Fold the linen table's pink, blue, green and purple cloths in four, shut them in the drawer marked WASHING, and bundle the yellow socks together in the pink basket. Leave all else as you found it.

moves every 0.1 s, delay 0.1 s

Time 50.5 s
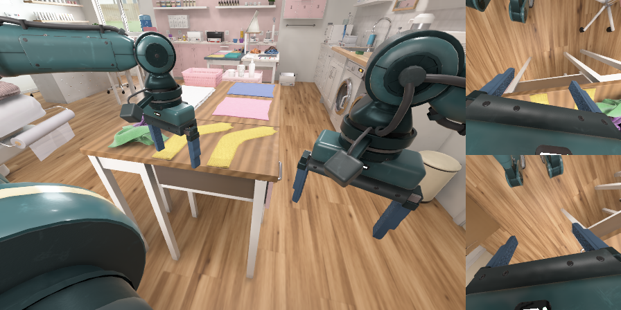C534 R541561298500600500416500555110e603521258 L467563341499600501416499555110e401506306 E534535

hold
E491500
E469500
E438499
E404498
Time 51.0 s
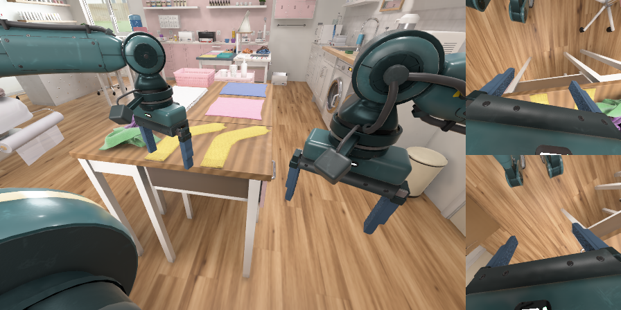C534 R533561302500600500411500546110e599521268 L455563336499600501411499546110e393506295 E528535

E377498
E358498
E353498
E360498
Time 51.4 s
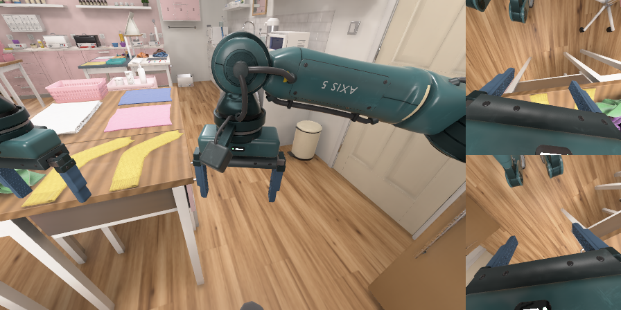C534 R490561308500600500400500492110e564522314 L405563295499600500400499491110e375506227 E496535

E379498
E409499
E445499
hold
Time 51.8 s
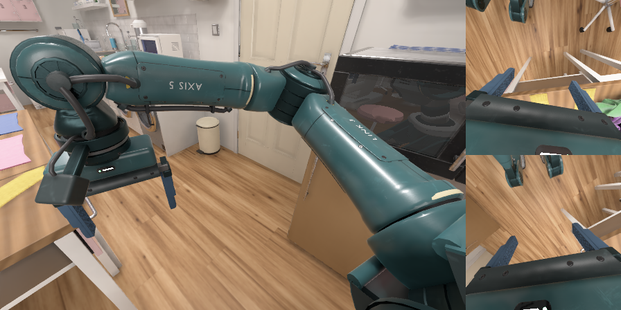C534 R457562295500600500414500450110e521522332 L386563247499600500414499450110e388506173 E470534

hold
hold
hold
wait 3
B503497500
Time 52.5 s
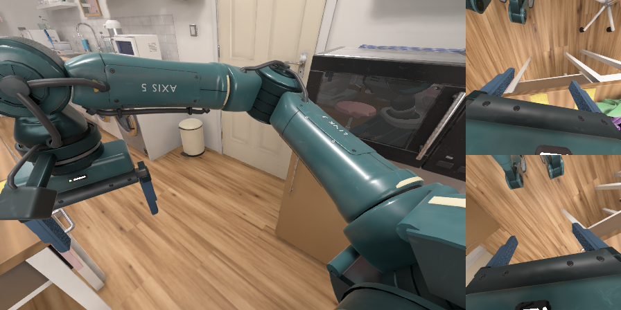C533 R455562293500600500415500447110e518522333 L385564243499600500415499447110e390506169 E468534

B508493500
B514488500
B520483500
B526478500
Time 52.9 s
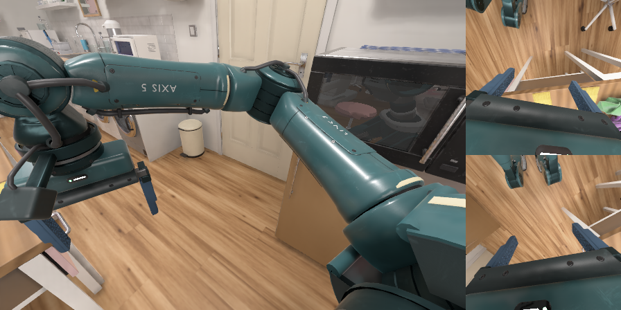C533 R455561293500600500415500447110e518522333 L385564243499600500415499447110e390506169 E468534

B531474500
B535471500
B538468500
B540465500
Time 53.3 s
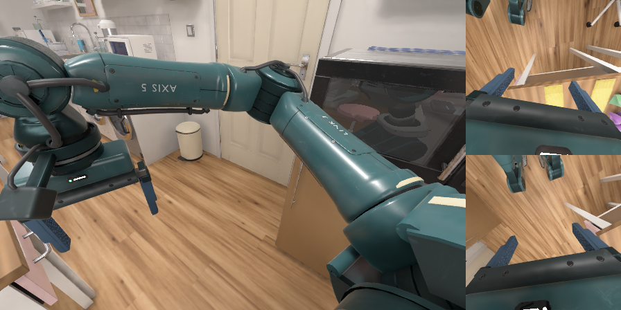C533 R455562293500600500415500447110e518522333 L385564243499600500415499447110e390506169 E468534

B542464500
B544463500
B545462500
B544463500
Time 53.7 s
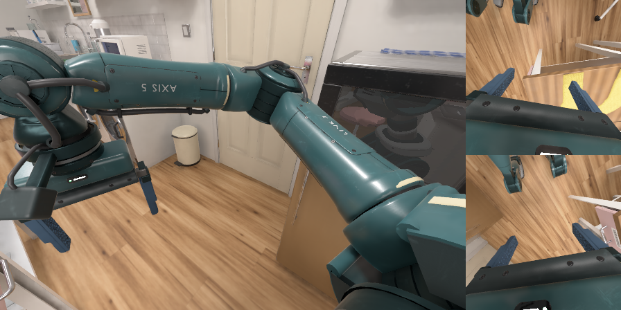C533 R455562293500600500415500447110e518522333 L385564243499600500415499447110e390506169 E468534

B542464500
B541465500
B538468500
B534471500
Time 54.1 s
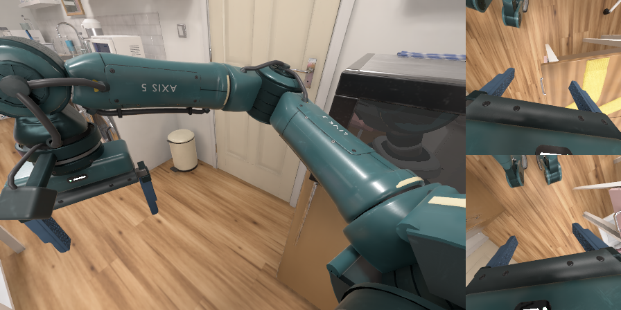C534 R455562293500600500415500447110e517522332 L385563243499600499415499447110e390506168 E468534

B530475500
B525478500
B520483500
B514488500
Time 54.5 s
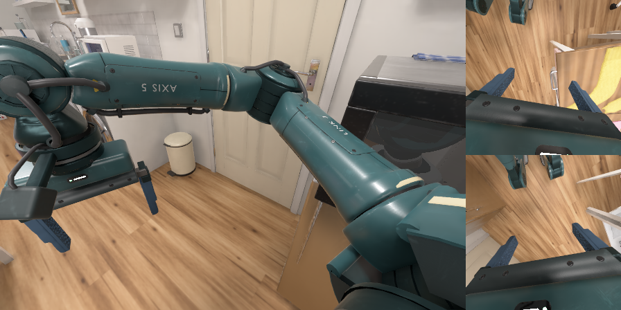C534 R455562293500600500415500447110e517522333 L385563243499600499415499447110e390506169 E468534

B509493500
hold
B505500500
B512500500
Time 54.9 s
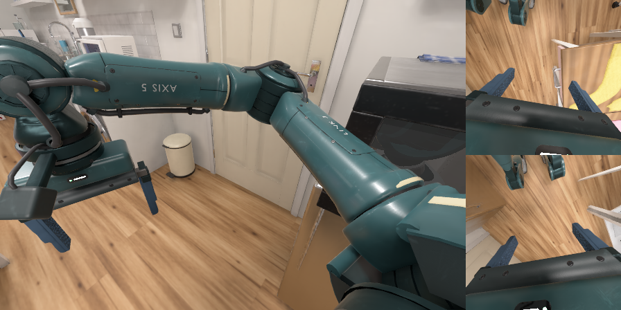C533 R455561293500600500415500447110e517522333 L385563243499600500415499447110e389506169 E468534

B521499500
B529499500
B536499500
B543499500
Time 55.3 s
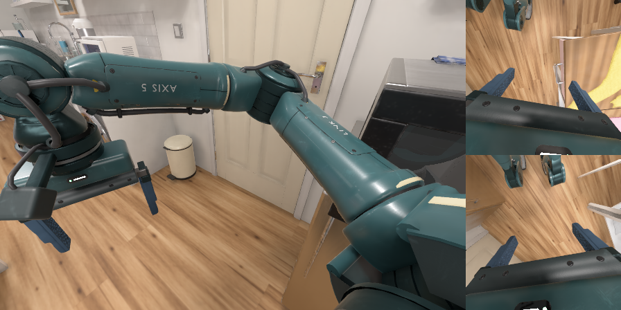C533 R455561293500600500415500447110e517522333 L385563243499600500415499447110e390506169 E468534

B549499500
B555499500
B559499500
B563499500
